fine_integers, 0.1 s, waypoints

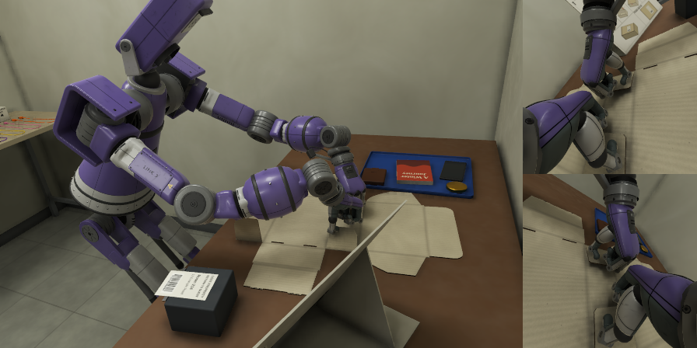R 635 -44 11, -2 -3 -100, 57 82 -4, 7, tips 16 21 106, 21 42 64, 6 44 74, -10 40 67. L 635 51 10, -2 3 -100, -57 82 4, 7, tips 17 -21 106, 20 -42 63, 7 -44 74, -10 -40 67. Base. Camera 750 -905 611, -33 84 -43, 94 31 -11
63465,-4385,1078,-9375,-29868,610,732,1624,2073,10615,2070,4218,6354,640,4394,7447,-1005,4033,6651,63514,5053,1029,9368,-29868,-528,693,1652,-2098,10645,2033,-4195,6321,664,-4386,7377,-988,-4006,6650,0,0,0

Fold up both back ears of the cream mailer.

63418,-9442,6630,-9456,-29979,532,721,1629,2091,10621,2069,4225,6355,640,4375,7521,-1003,4031,6576,63431,10097,6615,9324,-29875,-456,643,1629,-2145,10620,2030,-4157,6347,664,-4386,7383,-991,-4064,6622,4,1,0
